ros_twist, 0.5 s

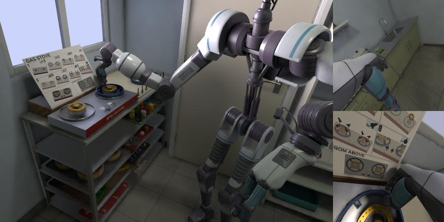R 442 -831 109, -2 22 -98, 9 -97 -22, 16, tips 21 39 152, 29 76 154, 5 75 154. L 520 422 292, 0 0 -100, -100 0 0, 119, tips 22 14 152, 30 -130 154, 6 -130 154. Base. Camera 956 575 755, -53 -68 -50, -81 58 7

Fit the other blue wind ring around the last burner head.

right_twist: {linear: {x: -0.119, y: -0.074, z: 0.042}, angular: {x: -0.01, y: 0.00, z: 0.06}}
right_gripper: {position: 0.018}
right_thumb: {thumb_x: 0.000, thumb_y: 0.003, thumb_z: 0.003}
right_index: {index_x: 0.000, index_y: -0.001, index_z: 0.002}
right_middle: {middle_x: 0.000, middle_y: 0.001, middle_z: 0.002}
left_twist: {linear: {x: 0.000, y: 0.000, z: 0.000}, angular: {x: 0.00, y: 0.00, z: 0.00}}
left_gripper: {position: 0.119}
left_thumb: {thumb_x: 0.000, thumb_y: 0.000, thumb_z: 0.000}
left_index: {index_x: 0.000, index_y: 0.000, index_z: 0.000}
left_middle: {middle_x: 0.000, middle_y: 0.000, middle_z: 0.000}
cmd_vel: {linear: {x: 0.000, y: 0.000}, angular: {z: 0.000}}
